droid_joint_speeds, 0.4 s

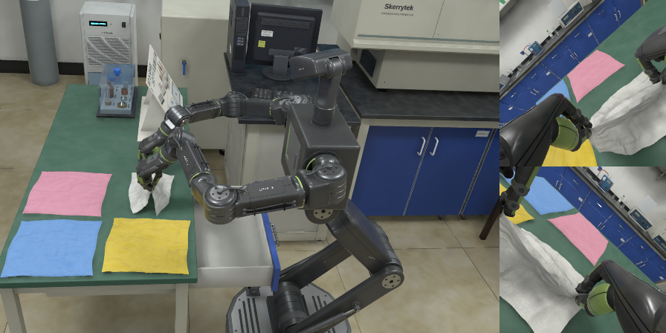R joints 61 49 -60 100 51 -71 38, 561 -232 852, -1 0 -100, 99 13 -1, 0, tips 14 38 124, 23 49 125, 5 53 123, -10 43 56, -22 42 51. L joints 83 12 -80 87 48 -83 68, 558 -38 903, 0 -1 -100, -100 9 0, 0, tips 16 -37 124, 24 -47 125, 6 -43 124, -10 -43 56, -22 -42 51. Torso joints 341. Base. Camera 494 1369 1918, -16 -82 -55, -99 13 9

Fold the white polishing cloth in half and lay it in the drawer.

[0.11, 0.01, 0.05, 0.02, 0.10, -0.13, -0.04, 1.00, 0.000, 0.000, 0.000, 0.000, 0.000, 0.000, 0.000, 0.000, 0.000, 0.000, 0.000, 0.000, 0.000, 0.000, 0.000, 0.11, 0.00, -0.01, 0.00, 0.10, -0.02, 0.00, 1.00, 0.000, 0.000, 0.000, 0.000, 0.000, 0.000, 0.000, 0.000, 0.000, 0.000, 0.000, 0.000, 0.000, 0.000, 0.000, -0.003, 0.000, 0.000, 0.000]
